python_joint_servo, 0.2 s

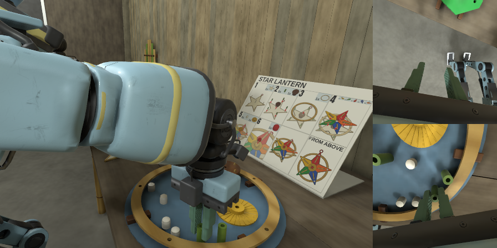R joints 111 115 -96 118 86 -75 1, 258 -579 35, 0 -1 -100, 4 -100 1, 14. L joints 130 79 -89 136 -81 96 -135, 350 335 155, -1 0 -100, -21 -98 0, 40. Torso joints 362. Base. Camera -8 -780 338, 70 65 -30, 68 -73 3
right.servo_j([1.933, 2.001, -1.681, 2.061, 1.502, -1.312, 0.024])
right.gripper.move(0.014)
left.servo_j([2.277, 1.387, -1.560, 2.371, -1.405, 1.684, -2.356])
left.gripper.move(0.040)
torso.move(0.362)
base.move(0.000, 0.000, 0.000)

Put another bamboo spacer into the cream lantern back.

right.servo_j([1.932, 2.002, -1.672, 2.074, 1.502, -1.319, 0.038])
right.gripper.move(0.000)
